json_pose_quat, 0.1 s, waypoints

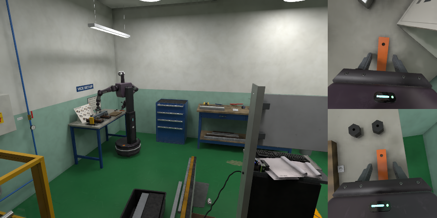R 401 -250 29, 48 15 -86, 30 -95 -1, 60. L 515 277 27, -14 11 -98, 63 77 0, 60. Base. Camera -2577 2443 1052, 55 -80 -25, -83 -56 0
{"right": {"position": [0.401, -0.250, 0.029], "rotation": [0.042, -0.955, -0.144, -0.257], "gripper": 0.060}, "left": {"position": [0.515, 0.277, 0.027], "rotation": [0.084, -0.335, -0.938, -0.029], "gripper": 0.060}, "base": [0.000, 0.000, 0.000]}

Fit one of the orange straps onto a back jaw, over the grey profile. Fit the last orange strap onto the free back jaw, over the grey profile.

{"right": {"position": [0.401, -0.250, 0.017]}, "left": {"position": [0.515, 0.277, 0.015], "rotation": [0.081, -0.337, -0.938, -0.030]}, "base": [0.000, 0.000, -0.001]}
